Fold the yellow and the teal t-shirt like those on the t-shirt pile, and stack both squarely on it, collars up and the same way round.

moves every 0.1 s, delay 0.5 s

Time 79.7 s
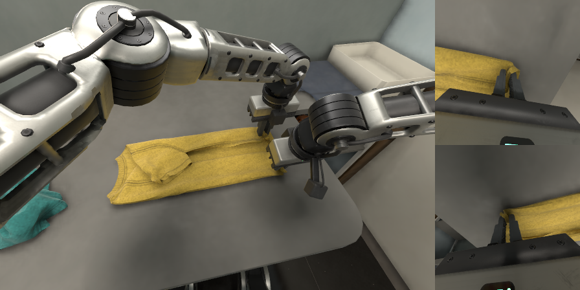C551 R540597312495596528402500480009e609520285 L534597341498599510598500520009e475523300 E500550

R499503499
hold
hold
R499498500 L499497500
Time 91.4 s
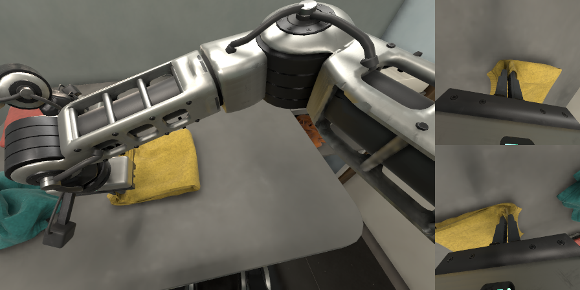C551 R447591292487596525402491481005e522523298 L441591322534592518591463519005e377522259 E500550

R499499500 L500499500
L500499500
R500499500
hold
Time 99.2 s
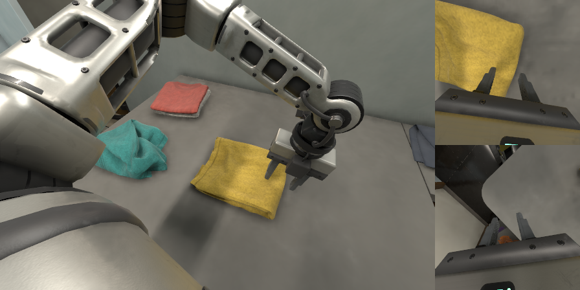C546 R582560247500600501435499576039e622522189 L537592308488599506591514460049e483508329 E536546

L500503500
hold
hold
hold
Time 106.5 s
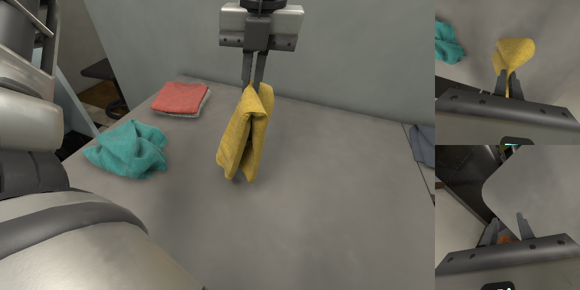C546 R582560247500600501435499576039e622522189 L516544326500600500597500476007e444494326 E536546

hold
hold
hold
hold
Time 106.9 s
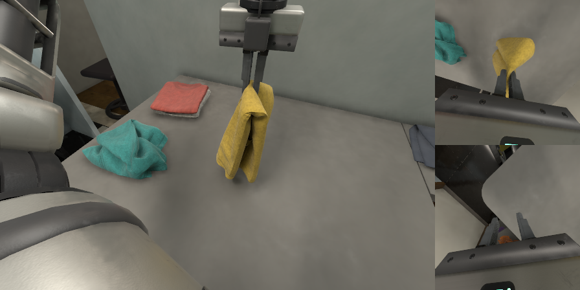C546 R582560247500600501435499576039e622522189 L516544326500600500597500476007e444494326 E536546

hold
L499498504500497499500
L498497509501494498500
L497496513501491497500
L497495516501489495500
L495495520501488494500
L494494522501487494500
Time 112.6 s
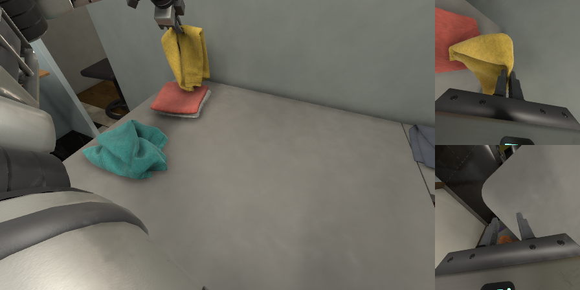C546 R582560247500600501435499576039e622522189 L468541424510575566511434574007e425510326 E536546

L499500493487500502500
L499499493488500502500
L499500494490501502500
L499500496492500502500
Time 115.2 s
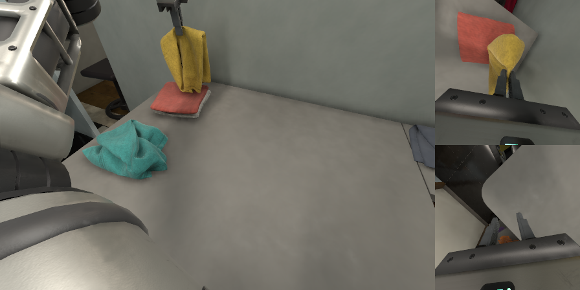C546 R582560247500600501435499576039e622522189 L473540410504596526518474595007e443504331 E536546

L520498468495503501500
L519498467495503501500
L518499466496503501500
L517499466496503501500
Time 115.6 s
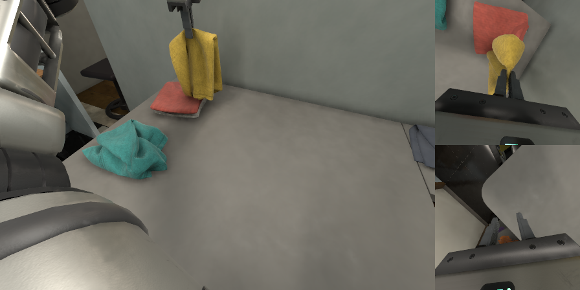C546 R582560247500600501435499576039e622522189 L482539397504598521522479595007e438501328 E536546

L516499465495503500500
L514499464495503500500
L512500464496503501500
L511500464496503501500
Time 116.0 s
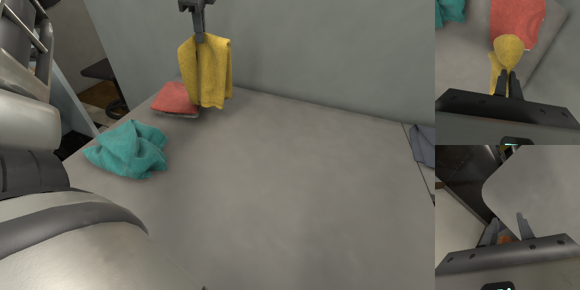C546 R582560247500600501435499576039e622522189 L491539382503599515526485595007e437500327 E536546

L510500463496502501500
L508501463497502501500
L508502463497502501500e498494496
L507502463497502501500
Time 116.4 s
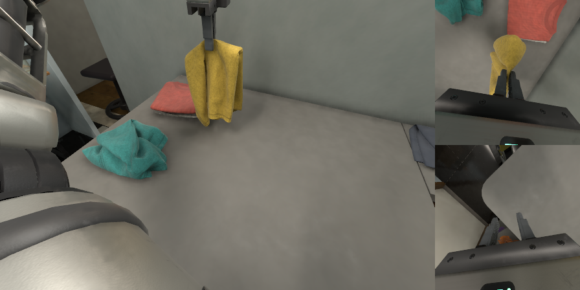C546 R582560247500600501435499576039e622522189 L497538367503600509531491595006e435498326 E536546

L506502463497502501500
L504502463496502501500
L503503462496502501500
L502503462497501501500
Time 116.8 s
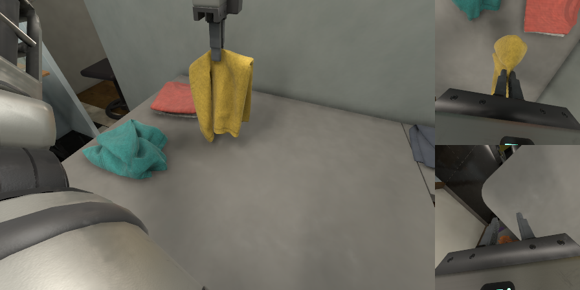C546 R582560247500600501435499576039e622522189 L501539352501600505534495594006e434498325 E536546

L501503463497501501500
L500504463497502501500
L498504463496502501500
L497504465497502501500e500494496
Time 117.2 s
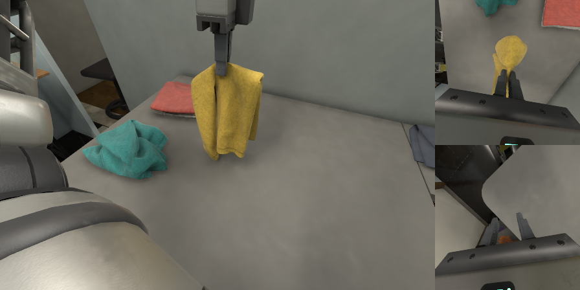C546 R582560247500600501435499576039e622522189 L503540334500600499537501593006e433495324 E536546

L497504470497502501500
L496503476
L497502482498501500500
L498501490
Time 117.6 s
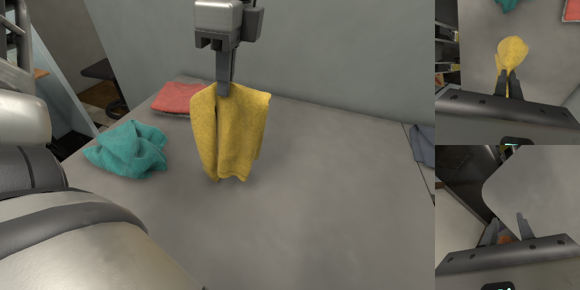C546 R582560247500600501435499576039e622522189 L504541319498600496539504592006e433494323 E536546

hold
hold
hold
hold
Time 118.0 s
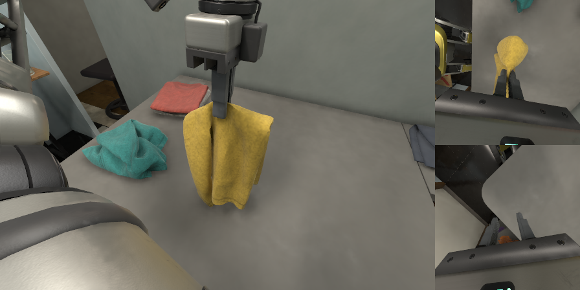C546 R582560247500600501435499576039e622522189 L502543306497600492541508591006e433492322 E536546

hold
hold
hold
hold
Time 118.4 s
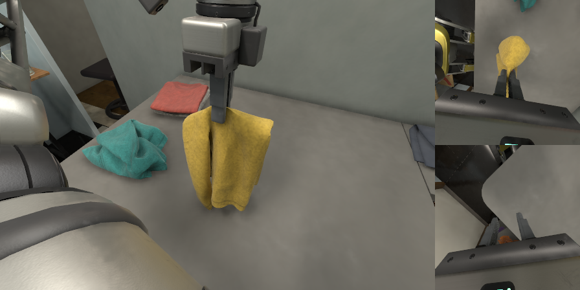C546 R582560247500600501435499576039e622522189 L502543305497600492541509591006e432492322 E536546

hold
hold
hold
hold
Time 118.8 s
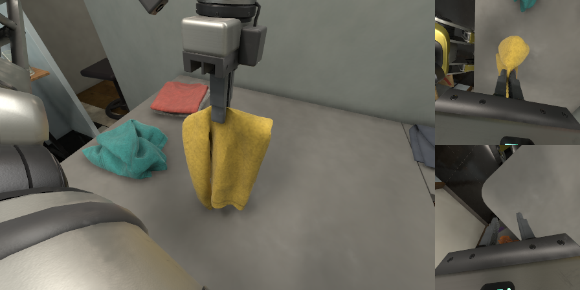C546 R582560247500600501435499576039e622522189 L502543305497600492541509591006e432492322 E536546

hold
hold
hold
hold
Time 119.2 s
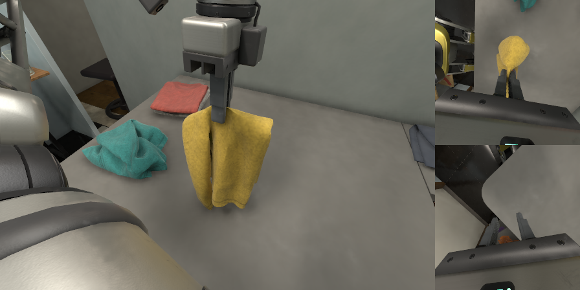C546 R582560247500600501435499576039e622522189 L502543305497600492541509591006e432492322 E536546

hold
hold
hold
hold
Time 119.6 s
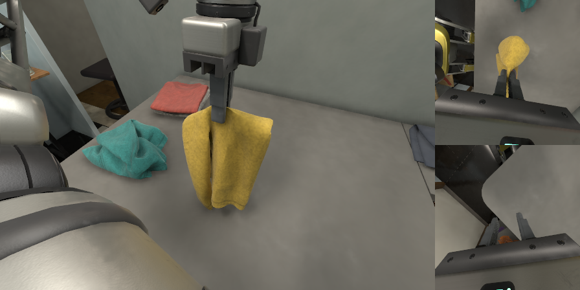C546 R582560247500600501435499576039e622522189 L502543305497600492541509591006e432492322 E536546

L501504502499501501500
L503509504498502501500
L505514506498503501500
L506516508497504501500
L508517511496503501500
L509518513496502501500
L510517514496502502500
L512515516496501502500
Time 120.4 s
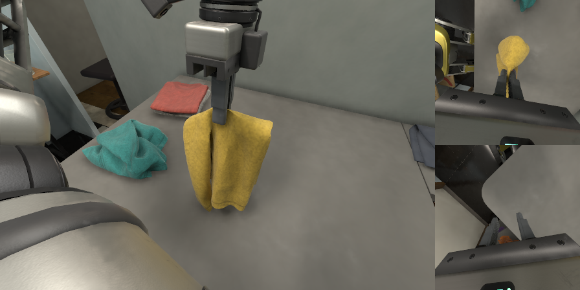C546 R582560247500600501435499576039e622522189 L503546307496599490543511590006e434494323 E536546

L513514516496500502500
L513514516496500502500
L513514516496500501500
L513515515496500501500
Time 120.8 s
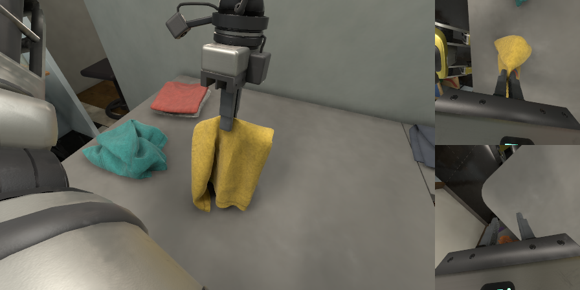C546 R582560247500600501435499576039e622522189 L506554312493599485546517587006e439497327 E536546

L512516515496500502500
L512516515496500502500
L512516514496499502500e518507504
L511517514496500502500e519509504
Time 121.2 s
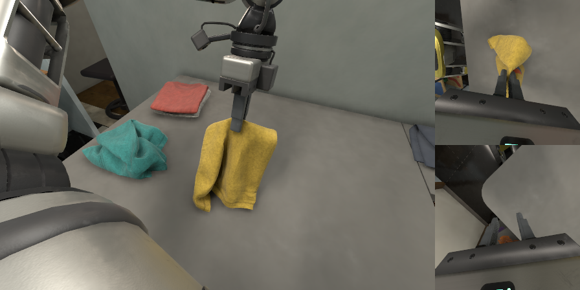C546 R582560247500600501435499576039e622522189 L512560319490597478546524585006e446501330 E536546

L511517514496500502500e519511504
L511517514495500502500e520512503
L511517513495500502500
L511518513496500502500
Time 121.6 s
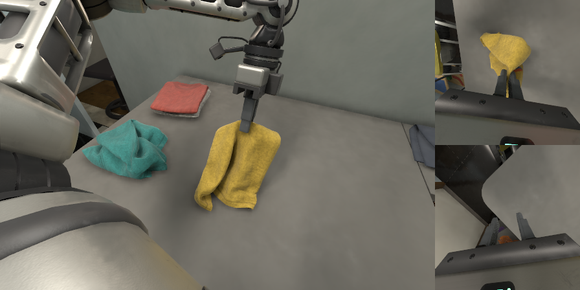C546 R582560247500600501435499576039e622522189 L517567325487595472545531584006e455504332 E536546

L511518513496500501500
L510518513497500501500
L510519513497500502500
L510519514497500502500
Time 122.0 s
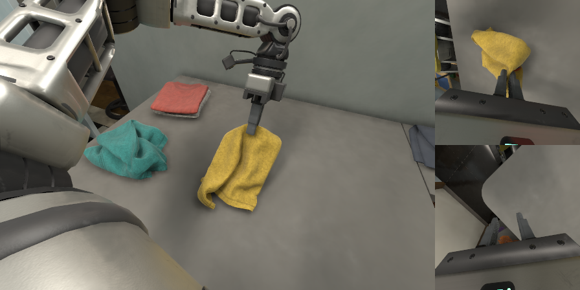C546 R582560247500600501435499576039e622522189 L522575332484592465544539581006e464510334 E536546

L510519514496500502500
L510518514496500501500
L509517513497500501500
L508514512498500501500
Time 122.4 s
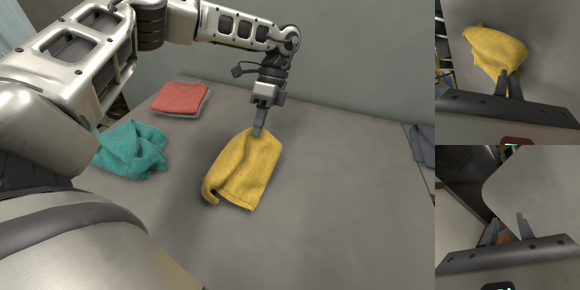C546 R582560247500600501435499576039e622522189 L527583337482590459543544579006e473517334 E536546

L507511510498500501500
L505508507499500501500
L502505504
hold
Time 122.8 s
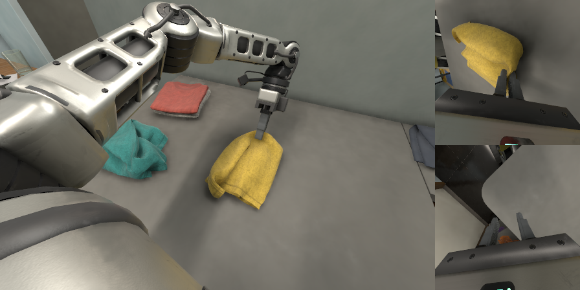C546 R582560247500600501435499576039e622522189 L531591344479586454542551576006e484527332 E536546

hold
hold
hold
hold
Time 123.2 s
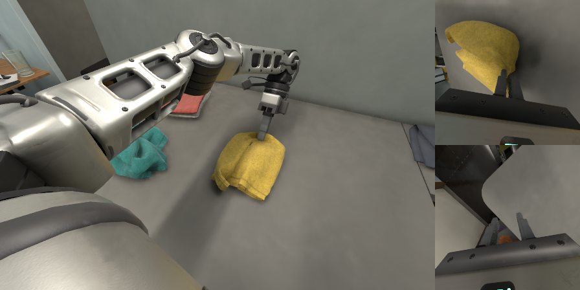C546 R582560247500600501435499576039e622522189 L533595347478585451541553574007e491532328 E536546

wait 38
L501500501500500500523
L501499501
hold
L500498501
L500498502
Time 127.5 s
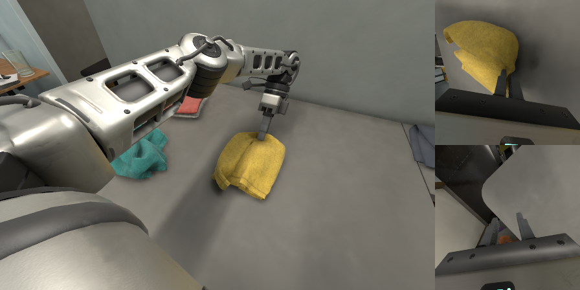C546 R582560247500600501435499576039e622522189 L533595347478585452541553574007e492533328 E536546

hold
hold
L501500500
hold
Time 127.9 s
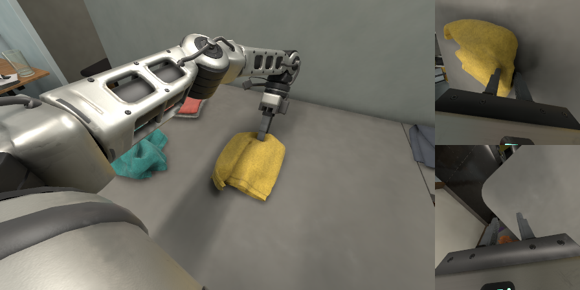C546 R582560247500600501435499576039e622522189 L534595348478585452541553574030e493533328 E536546

hold
hold
hold
L502493504501500499500
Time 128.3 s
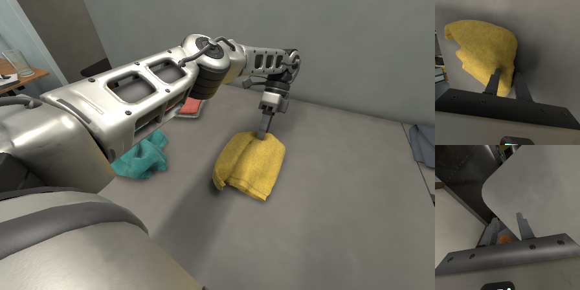C546 R582560247500600501435499576039e622522189 L534594348478585452541553574030e493533327 E536546

L504486509503500498500
L505479512505500498500
L505475513507500497503
L503473511508503495500
L498474507508506494503
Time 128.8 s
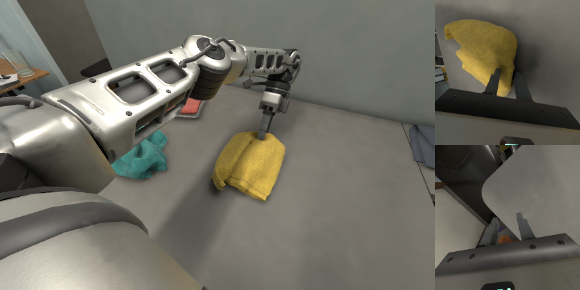C546 R582560247500600501435499576039e622522189 L534594348478585452541553574030e494533327 E536546

L492477505508509494500
L487480505507511494503
L481481506507512494500
L475482508507511494503
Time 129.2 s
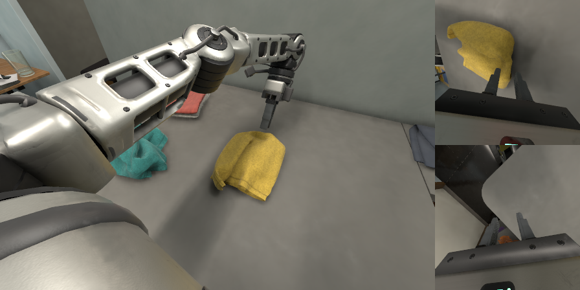C546 R582560247500600501435499576039e621522189 L536586353481589458543546578033e494528327 E536546

L470483509507511494500
L467484510507511494503
L465485509506511495500
L464487508506510495500e457489497
